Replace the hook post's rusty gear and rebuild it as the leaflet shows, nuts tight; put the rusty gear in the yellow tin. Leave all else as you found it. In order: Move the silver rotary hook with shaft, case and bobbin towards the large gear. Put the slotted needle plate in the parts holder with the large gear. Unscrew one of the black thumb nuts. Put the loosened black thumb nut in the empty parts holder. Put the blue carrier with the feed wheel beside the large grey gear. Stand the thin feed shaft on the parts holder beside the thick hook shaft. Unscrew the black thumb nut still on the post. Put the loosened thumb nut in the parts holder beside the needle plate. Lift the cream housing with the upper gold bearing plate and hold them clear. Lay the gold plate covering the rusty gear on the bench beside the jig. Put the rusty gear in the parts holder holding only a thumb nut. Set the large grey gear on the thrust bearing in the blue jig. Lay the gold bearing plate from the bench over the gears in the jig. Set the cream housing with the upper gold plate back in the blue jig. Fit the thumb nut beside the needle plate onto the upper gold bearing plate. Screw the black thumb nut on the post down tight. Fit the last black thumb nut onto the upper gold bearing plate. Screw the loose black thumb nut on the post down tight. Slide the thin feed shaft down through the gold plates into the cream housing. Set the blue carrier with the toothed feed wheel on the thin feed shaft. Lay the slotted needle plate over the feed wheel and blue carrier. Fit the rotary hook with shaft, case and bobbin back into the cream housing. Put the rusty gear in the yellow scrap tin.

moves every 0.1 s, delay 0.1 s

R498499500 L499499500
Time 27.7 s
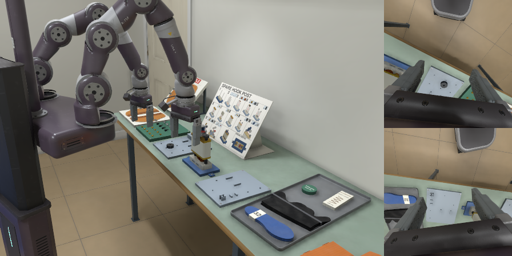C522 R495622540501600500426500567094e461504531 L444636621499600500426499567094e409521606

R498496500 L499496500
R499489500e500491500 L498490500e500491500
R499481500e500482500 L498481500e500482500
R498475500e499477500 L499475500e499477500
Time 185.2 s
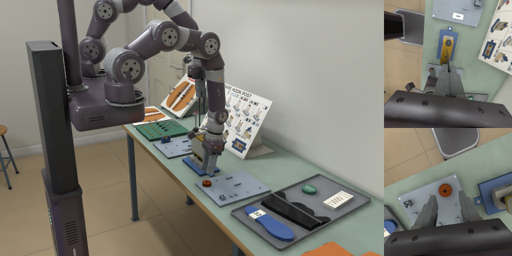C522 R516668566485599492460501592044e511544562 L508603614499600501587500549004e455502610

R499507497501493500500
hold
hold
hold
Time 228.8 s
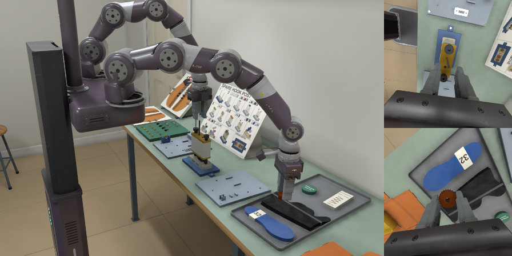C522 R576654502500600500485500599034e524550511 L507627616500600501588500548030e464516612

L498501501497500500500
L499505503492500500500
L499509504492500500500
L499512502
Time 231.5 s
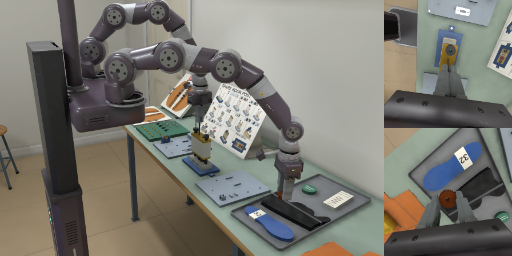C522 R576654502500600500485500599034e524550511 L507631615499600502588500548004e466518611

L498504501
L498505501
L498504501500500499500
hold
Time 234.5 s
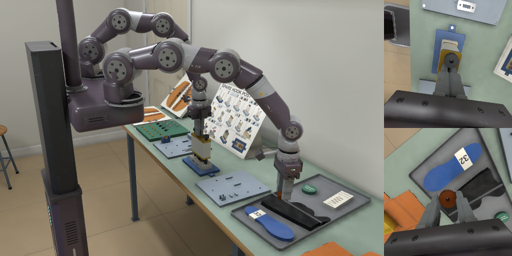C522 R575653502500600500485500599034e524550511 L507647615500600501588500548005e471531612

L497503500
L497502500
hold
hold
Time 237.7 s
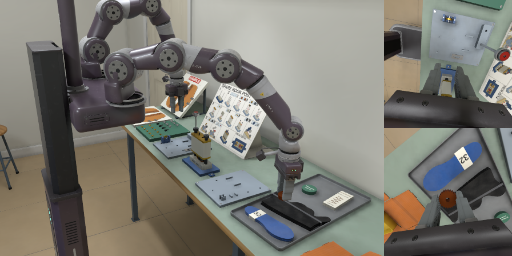C522 R576654502500600500485500599034e524550511 L477632655500600500588500548030e451513639

L468508544
L473523537
L479538528501500501532
L487548516
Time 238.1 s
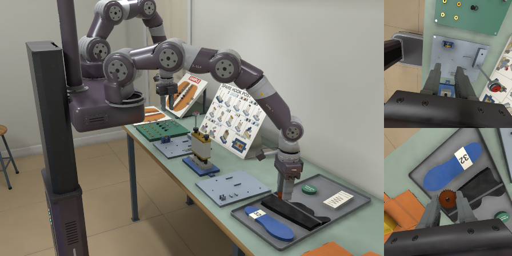C522 R576653502500600500485500599034e524550511 L467640670499600499588501548042e447520651

L493553507
L497552502
L498547500
L498537500
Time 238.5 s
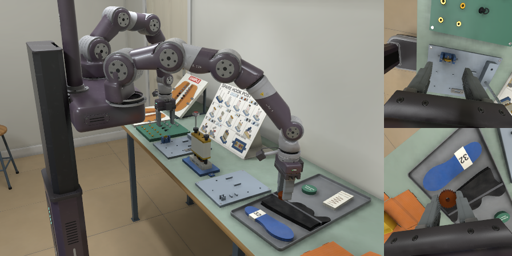C522 R576654502500600500485500599034e524550511 L465662672498600499588502548062e451539657

L498525500
L499513500
L499504500
hold
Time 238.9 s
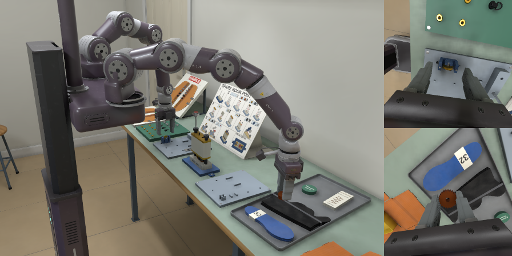C522 R576654502500600500485500599034e524550511 L465669672499600500588501548062e452545657

hold
L499508499
L499516499500499499500
L499520499
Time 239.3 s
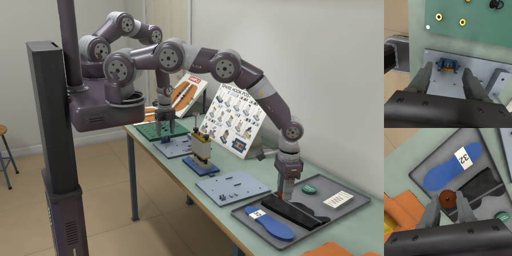C522 R576654502500600500485500599034e524550511 L465672671499600500587501549062e452548658

L499517500
L499511500
hold
hold
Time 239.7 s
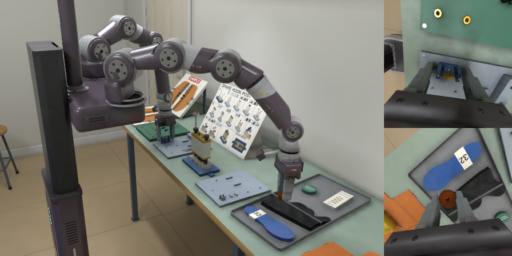C522 R576654502500600500485500599034e524550511 L465677671500600500587500549062e452553658

L499499500500500500460
L499499500500500500460
L499499500500500500460
L499499500500500499490
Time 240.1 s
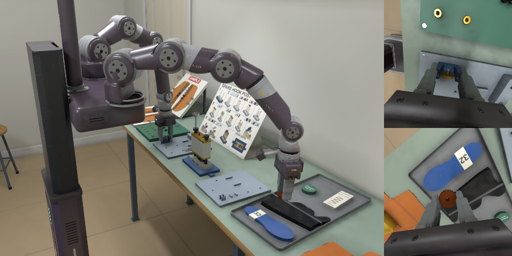C522 R576654502500600500485500599034e524550511 L465677671499600500587501549043e453553658

L499499500500500499490
L499499500500500500490
hold
hold
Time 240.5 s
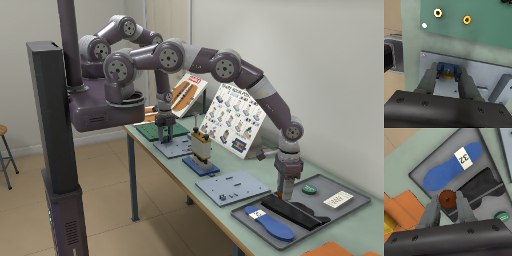C522 R576654502500600500485500599034e524550511 L465677671500600500587500549043e453553658

hold
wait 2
L499491501
L499482501
L499468500
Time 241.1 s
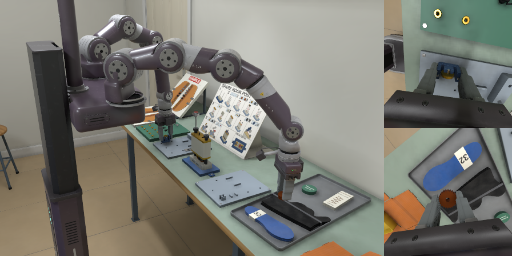C522 R576654502500600500485500599034e524550511 L466674672500600500587500549043e452550658

L499456500
L499448500
L499446499
L501445497
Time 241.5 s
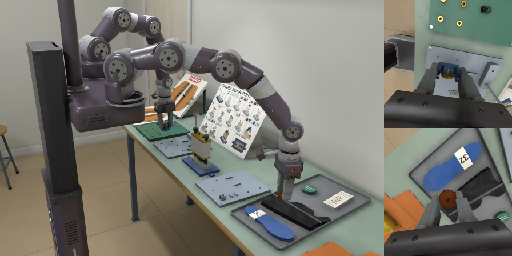C522 R576654502500600500485500599034e524550511 L466654671500600501587500549043e449531655

L504447493
L512455482
L520463471
L526478462
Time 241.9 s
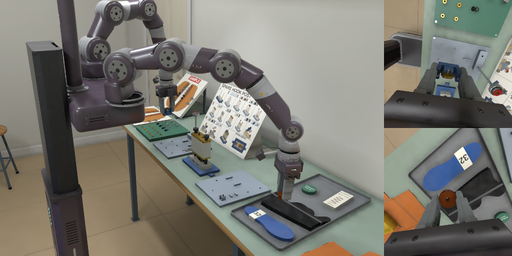C522 R576653502500600500485500599034e524550511 L470635665500600501587500549043e448515646

L530489457
L531497455
L532499455
L531499455
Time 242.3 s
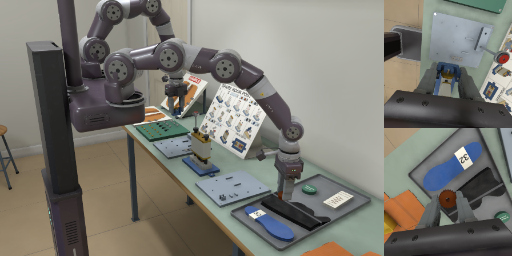C522 R576654502500600500485500599034e524550511 L484633647499600501587500549043e456514633

L530499454
L530500454
L530500454
L530499457
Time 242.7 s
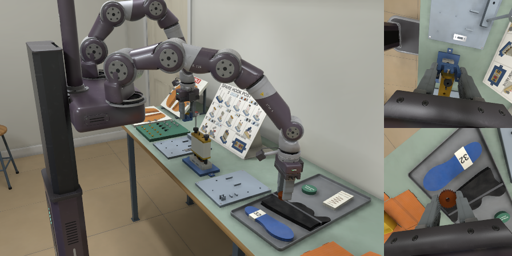C522 R576654502500600500485500599034e524550511 L497633628499600501587500549043e462516620

L527499461498500499500
L520500469
L513500479
L506499489
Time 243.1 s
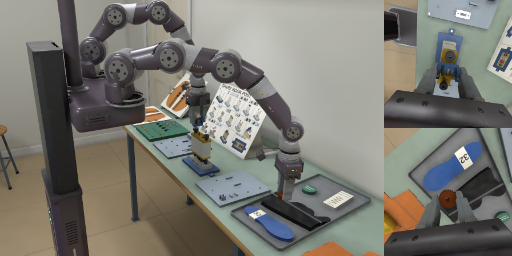C522 R576654502500600500485500599034e524550511 L507633616499600500587500549043e466519612

hold
hold
L499499501
hold
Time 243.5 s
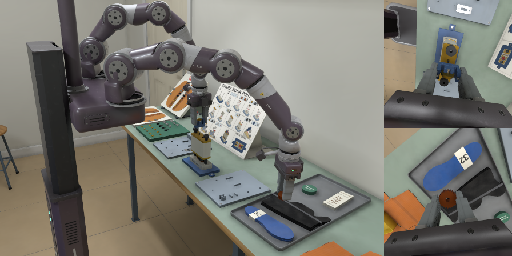C522 R576654502500600500485500599034e524550511 L507633615500600500587500549043e467520612

hold
L498504500500501500500
L498510500
L498514501
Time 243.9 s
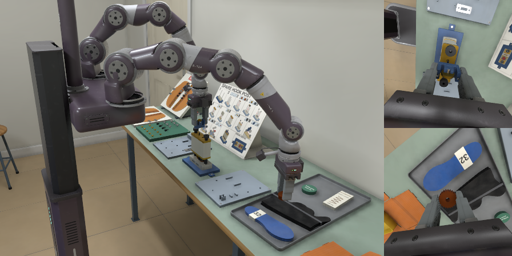C522 R576654502500600500485500599034e524550511 L507635615499600500588501548043e468521612

L499514501501500500500
L498511501
L498507500
hold
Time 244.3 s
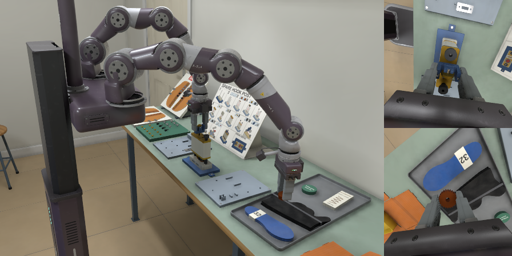C522 R576654502500600500485500599034e524550511 L507640615499600501588500548043e469525612

hold
hold
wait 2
L497499501
hold
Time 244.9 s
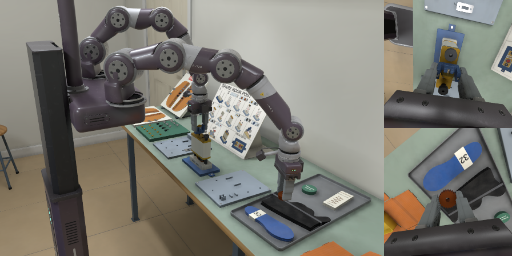C522 R576654502500600500485500599034e524550511 L507640615500600501588500548043e469525612

L497500501
hold
L498501500
hold
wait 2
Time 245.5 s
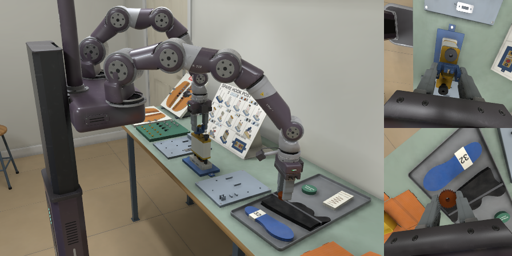C522 R576654502500600500485500599034e524550511 L507641615500600501588500548043e469525612

L497500500
hold
L498500500
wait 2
L499500501
L498501501
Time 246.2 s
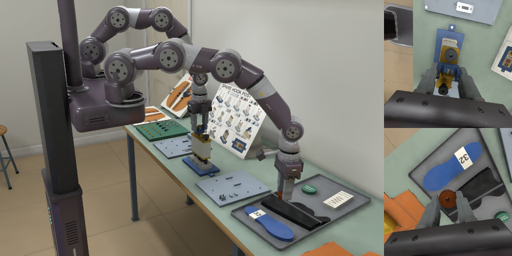C522 R576654502500600500485500599034e524550511 L507641615500600501588500548043e469525612

hold
hold
L498501500
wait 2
L497500501
L496499501
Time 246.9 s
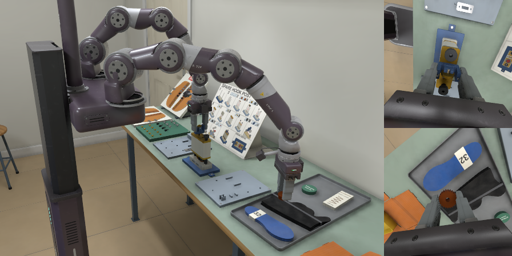C522 R576654502500600500485500599034e524550511 L507641615500600501588500548043e469525612

hold
hold
L497499501
L498499500
L499500500
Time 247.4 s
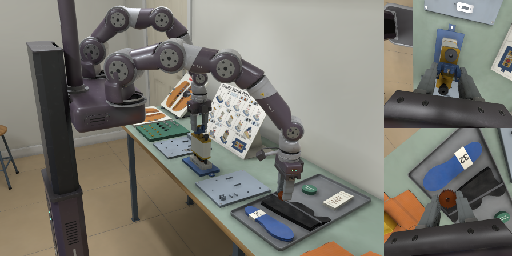C522 R576654502500600500485500599034e524550511 L507641615500600501588500548043e469525612

hold
L500500500
hold
L501500500
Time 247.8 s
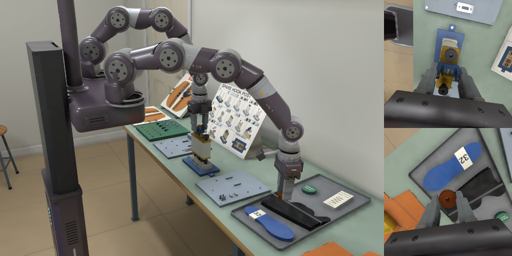C522 R576654502500600500485500599034e524550511 L507641615499600501588500548043e469526612

hold
L499500500
hold
L498501501
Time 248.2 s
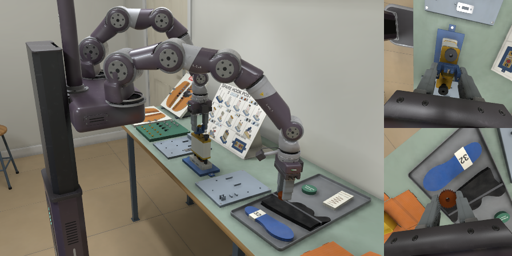C522 R576654502500600500485500599034e524550511 L507641615499600501588500548043e469526612

hold
L498502500
hold
hold
L498501501499500500500
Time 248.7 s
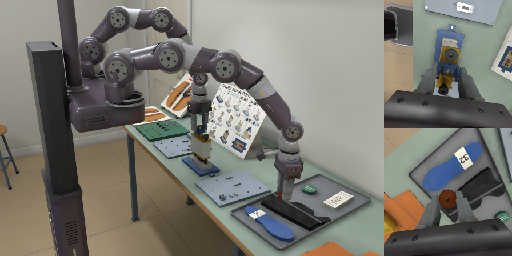C522 R576654502500600500485500599034e524550511 L507641615499600501588500548043e469525612

L498502501498500500500
L498504501
L498506501
L498506501
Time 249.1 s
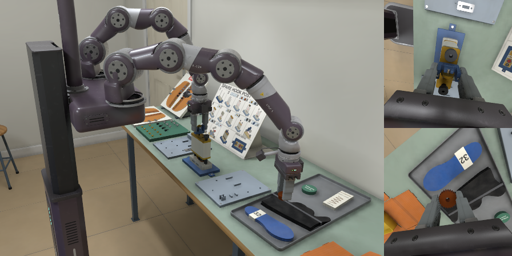C522 R576654502500600500485500599034e524550511 L507641615500600499588501548043e469526613

hold
hold
L498507501
L498510501
L498512501
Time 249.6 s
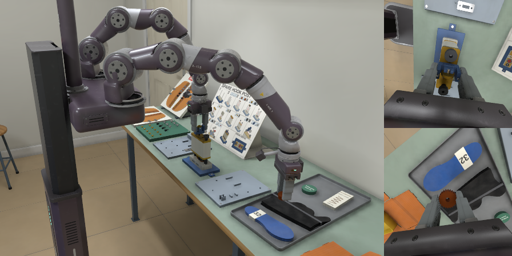C522 R576654502500600500485500599034e524550511 L507641615500600499588501548043e470527613

L498512501
hold
hold
L498506501500500501500
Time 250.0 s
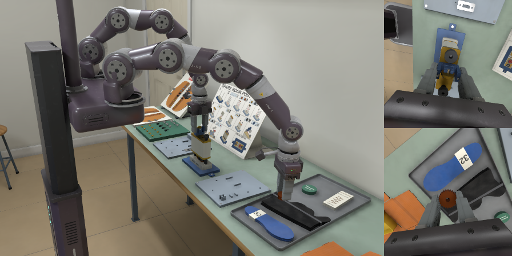C522 R575653502500600500485500599034e524550511 L507642615500600499588501548043e470527613

L498503501
L498502501
hold
hold
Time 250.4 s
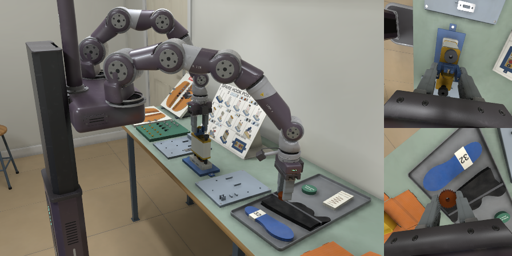C522 R576654502500600500485500599034e524550511 L507642615499600499588502548043e470527613

hold
L498501500501500500500
L498500500
L498499500501500500500
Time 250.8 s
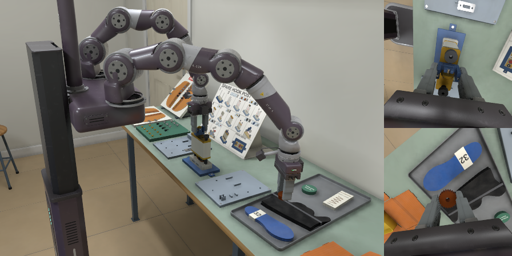C522 R576654502500600500485500599034e524550511 L507642615499600500588501548043e470527612

L499498500
hold
hold
hold
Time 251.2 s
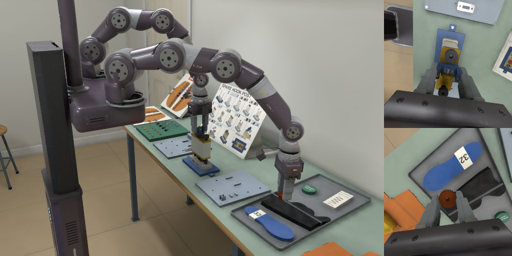C522 R576654502500600500485500599034e524550511 L507642615498600500588501548043e470527612

L498500501500500499519
hold
hold
L499499500
